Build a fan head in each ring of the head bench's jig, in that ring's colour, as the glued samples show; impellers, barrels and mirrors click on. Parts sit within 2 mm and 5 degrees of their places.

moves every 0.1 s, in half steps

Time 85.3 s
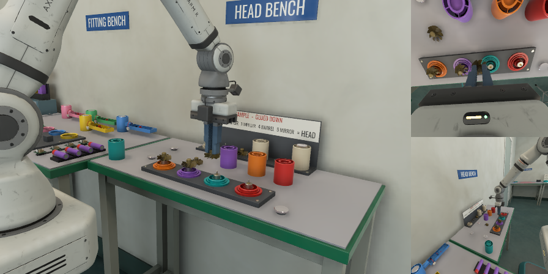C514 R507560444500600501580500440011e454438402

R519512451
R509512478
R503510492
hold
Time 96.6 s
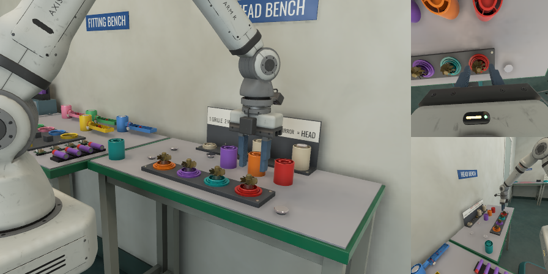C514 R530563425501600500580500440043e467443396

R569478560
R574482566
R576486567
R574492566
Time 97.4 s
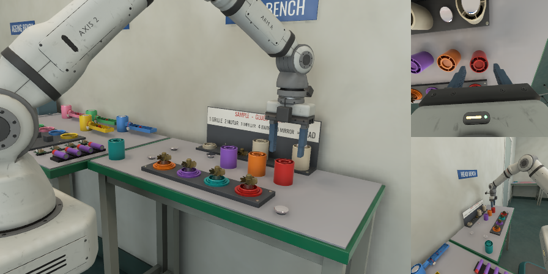C514 R554560447500600499580500440064e482458408

hold
hold
hold
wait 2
R498518499
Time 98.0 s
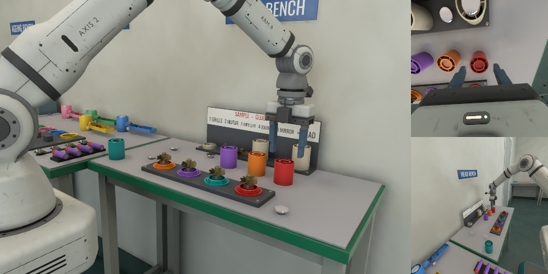C514 R554560447500600500580500440064e482458408

R497534498
R497538498
R498532499
R498522499
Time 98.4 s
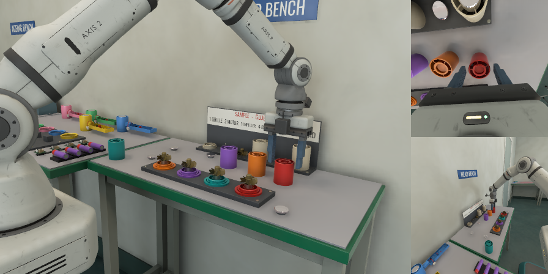C514 R553567446500600500580500440064e484460409

R500512500500500500460
R500504500500500500460
R501500503500500500460
R501500503500500500460
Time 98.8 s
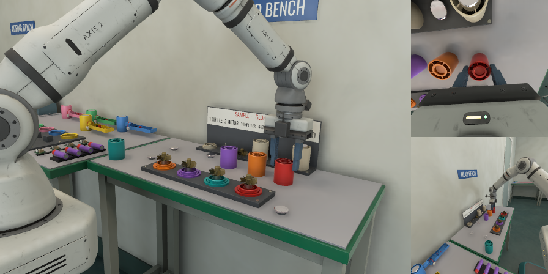C514 R553569447500600500580500440049e484461409

R500500500500500500490
R499500497500500500490
R500498500500500500490
R500488500
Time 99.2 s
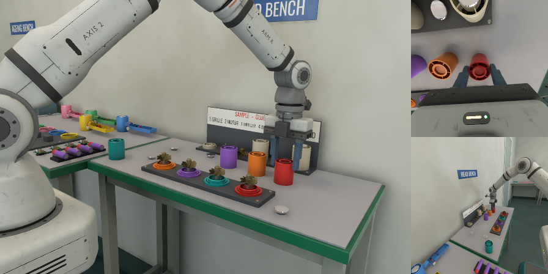C514 R553569446500600500580500440048e484461409

R497474498
R490456489
R478444479
R460442465
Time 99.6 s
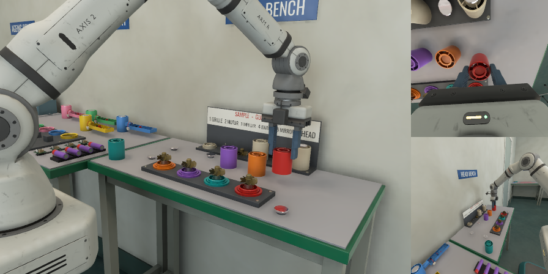C514 R550559444500600500580500440048e480456407

R446450454
R438462444
R435472442
R433480441
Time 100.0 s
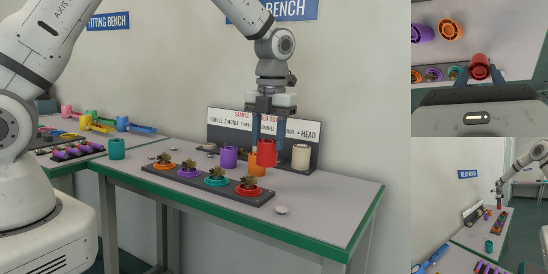C514 R537552432500600500580500440048e468444399

R435486442
R451496455
R468504473
R486510489
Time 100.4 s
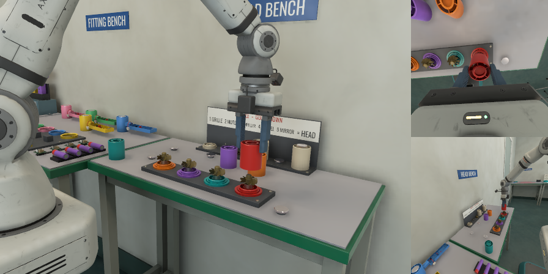C514 R528552424500600500580500440048e460438393

R496508495
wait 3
R500500500
hold
hold
R500510500
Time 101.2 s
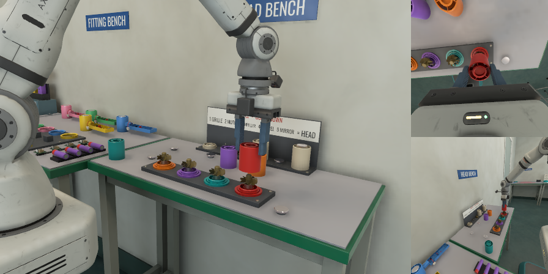C514 R527553424500600500580500440048e460438393

R499522497
R499534497
R498538499
R500534500
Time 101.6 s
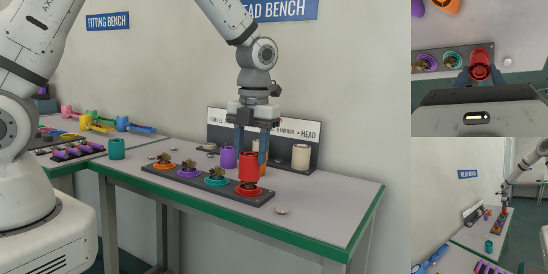C514 R527559423500600500580500440048e463440394

R500528500
R500522500
R500520500
R500518500
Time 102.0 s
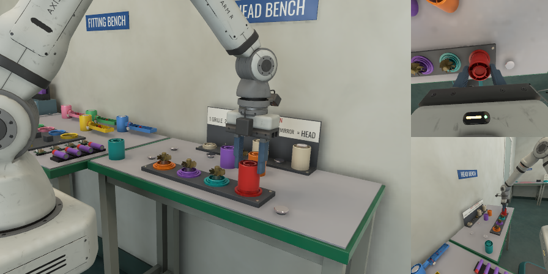C514 R527563423500600499580500440048e466442395

R500522500
R500528500
R500530500
R500526500
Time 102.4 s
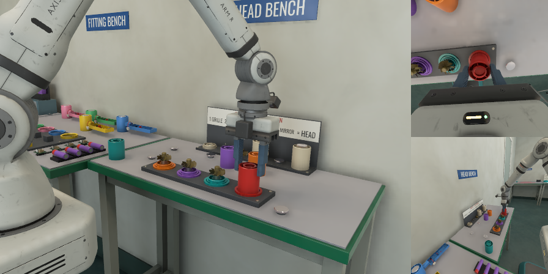C514 R527565423500600500580500440048e467442396

hold
R500518500
R500510500
R500504500
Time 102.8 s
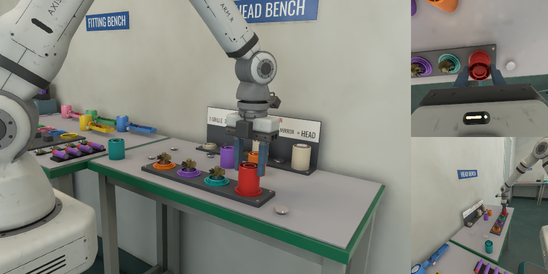C514 R527565423500600500580500440048e466442396

R500500500500500500514
hold
hold
hold
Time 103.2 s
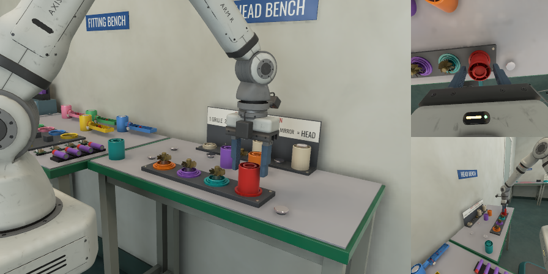C514 R528565423500600500580500440062e466442396

hold
hold
R500482500
R501466503
R505454522
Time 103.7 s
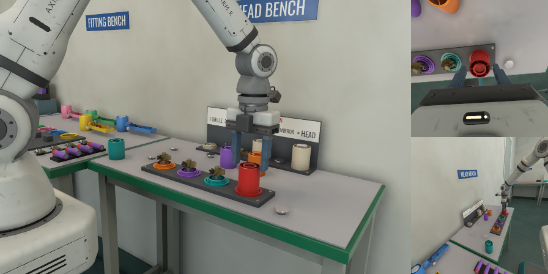C514 R528560424500600500580500440062e464441395

R513454546
R522470570
R524490586
R526500594
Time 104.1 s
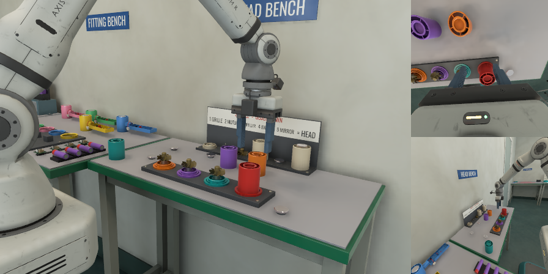C514 R532555439500600499580500440062e465443400

R527504595
R526508594
R524514589
R518520566
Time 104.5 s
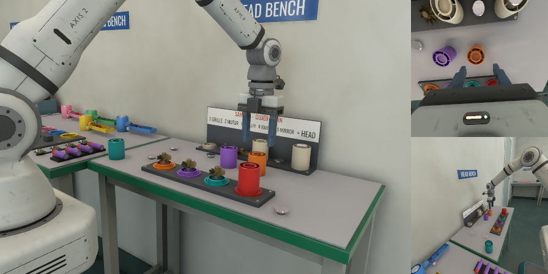C514 R537557459500600499580500440062e471451411

R511524538
R505518515
R501510506
R500504500
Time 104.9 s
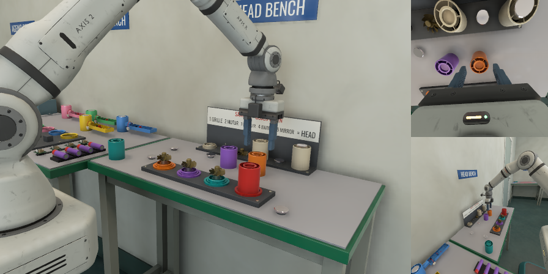C514 R538560462500600500580500440062e474455414

hold
hold
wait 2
R497516498
R495532497
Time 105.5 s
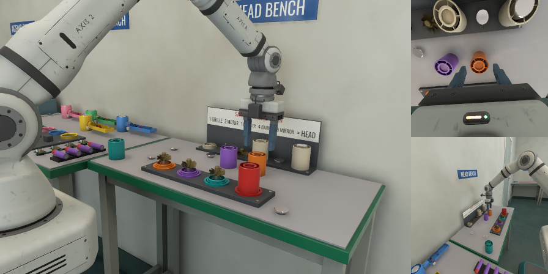C514 R538561462500600500580500440062e474455415

R495536497
R498530499
R498522499
R500514500500500500460
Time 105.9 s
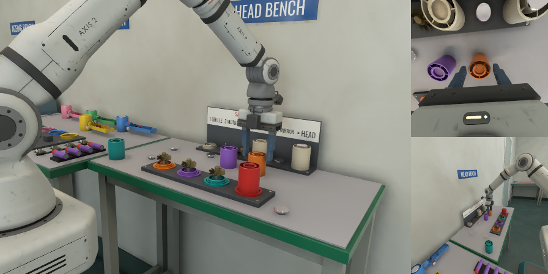C514 R538568461500600500580500440062e476457416

R500504500500500500460
R502500501500500500460
R502500501500500500460
R500500500500500500490
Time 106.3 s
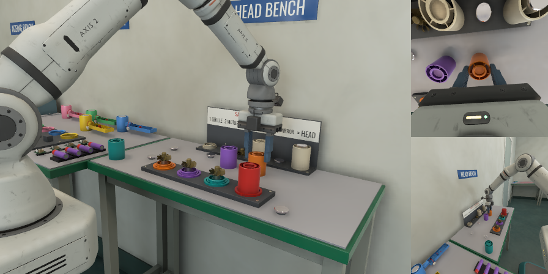C514 R538569461500600500580500440049e476458416

R500500500500500500490
R500496500500500500490
R500486500
R496470500
R483446501
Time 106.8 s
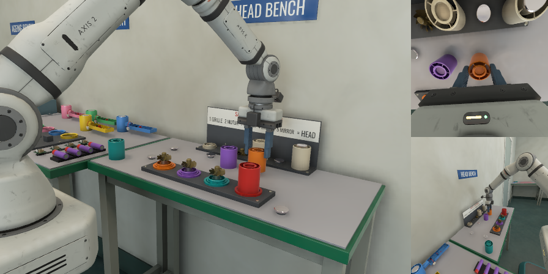C514 R538566461500600500580500440049e475456415

R467430500
R440430502
R416442502
R399460503
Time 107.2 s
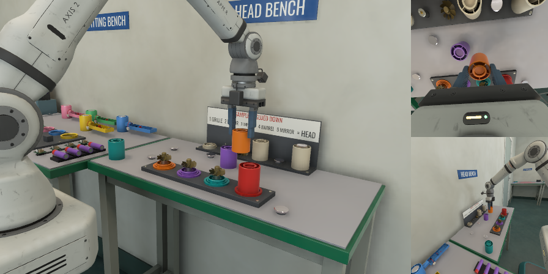C514 R523551462500600500580500440049e464447411

R395474502
R392486503
R389494503
R389498503
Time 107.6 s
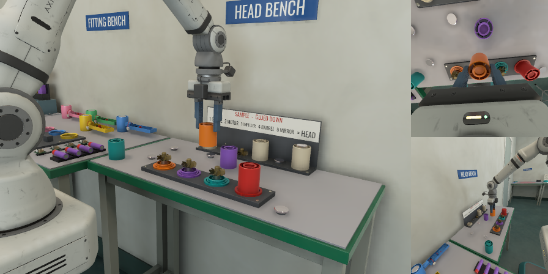C514 R500549463500600500580500440049e450438407

R391502504
R392504503
R395506502
R418508503
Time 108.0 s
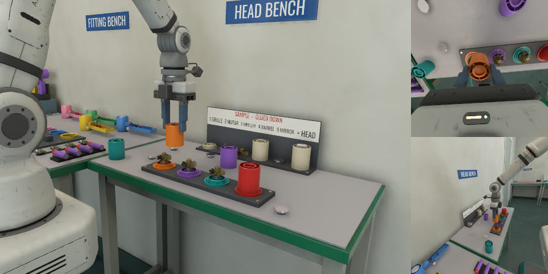C514 R478550464500600500580500440049e439434403

R447512502
R476512501
R493510500
hold
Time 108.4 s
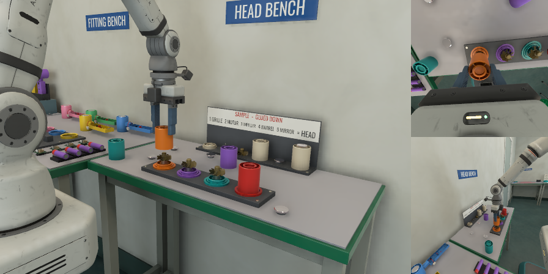C514 R473552464500600500580500440049e436434403

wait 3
R500500500
hold
hold
R498510499
R498522496
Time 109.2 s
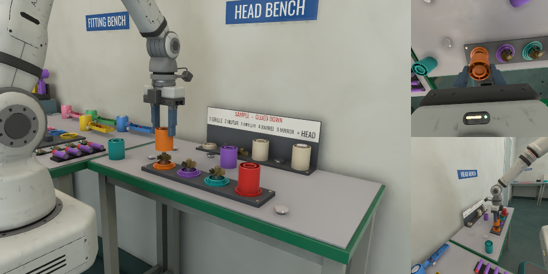C514 R473554464500600500580500440049e437434404

R498532496
R498536499
R500534500
R500530500
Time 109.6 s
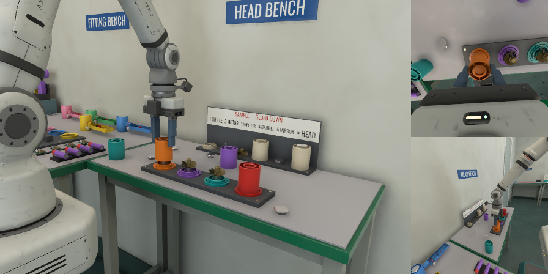C514 R473560463500600500580500440049e439436408

R500522500
R500518500
R498518499
R498522499
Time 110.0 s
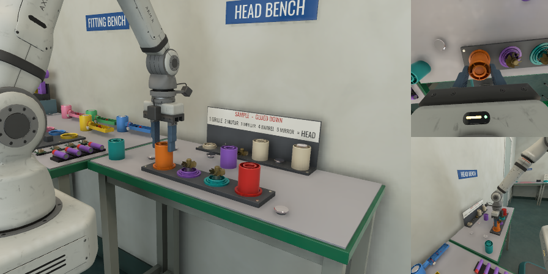C514 R473564464500600500580500440049e440437410

R498524499
R498524499
R498524499
hold
R498518499
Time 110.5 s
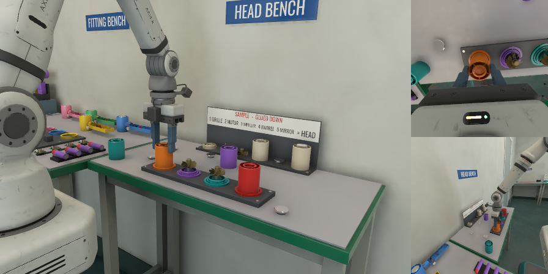C514 R473565464500600501580500440049e441437411

R498510499
R498504499
R498500499499500502514
R498498499
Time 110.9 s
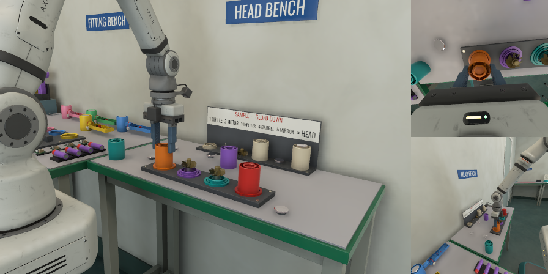C514 R473565464500600500580500440049e440437410

hold
R500498500500500500500
hold
hold
hold
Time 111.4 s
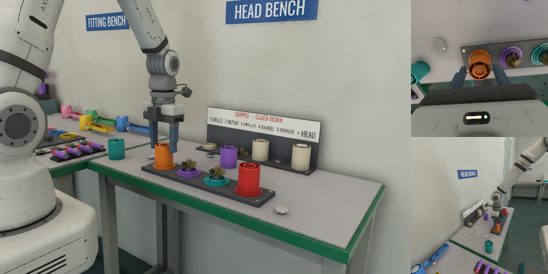C514 R473564464500600500580500440063e440437410

R500482500
R496462502
R472454518
R444460536
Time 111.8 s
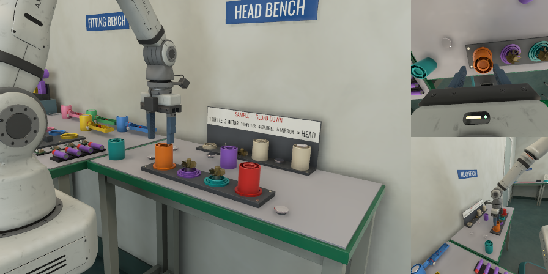C514 R471558465500600500580500440063e437435407

R422476552
R411490559
R406498563
R403502564
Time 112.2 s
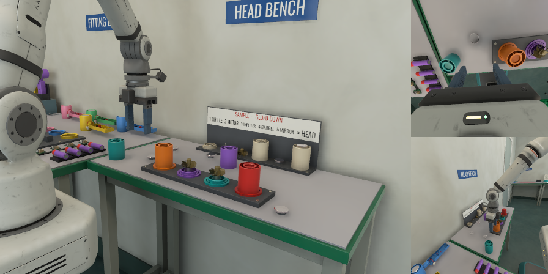C514 R450555479500600500580500440063e431435410

R404508562
R409514561
R432520547
R459522528
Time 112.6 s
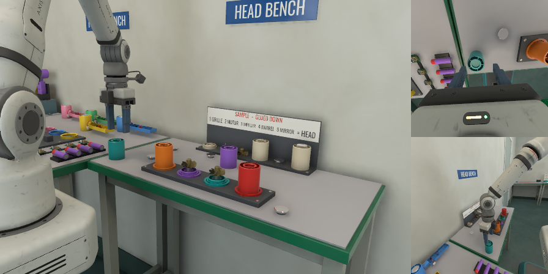C514 R434558490500600500580500440063e425438419

R481520512
R495514504
R500506500500500500500
hold
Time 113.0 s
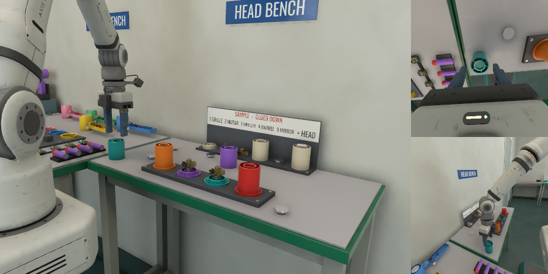C514 R432560491500600500580500440063e424440422

hold
hold
hold
R498516499
R498532496
